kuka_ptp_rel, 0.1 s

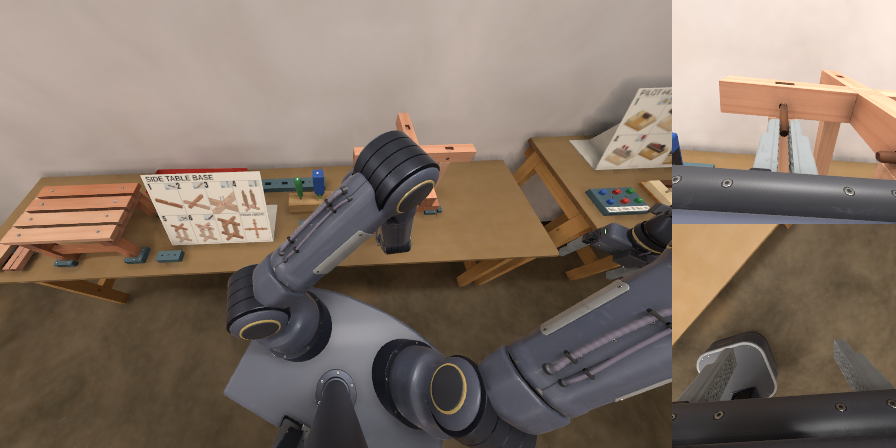R joints 4 36 -40 73 7 66 -26, 483 -486 311, 0 0 -100, -21 -98 0, 98. L joints -47 65 -18 112 64 -82 -14, 543 83 321, 90 43 0, 43 -90 1, 9. Torso joints 579. Base. Camera 35 25 857, 47 20 -86, 40 -92 0

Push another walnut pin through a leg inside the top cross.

L: PTP_REL {A1 0.18, A2 -0.02, A3 -0.14, A4 -0.16, A5 -0.22, A6 0.18, A7 -0.05}
L: GRIP(0.0)
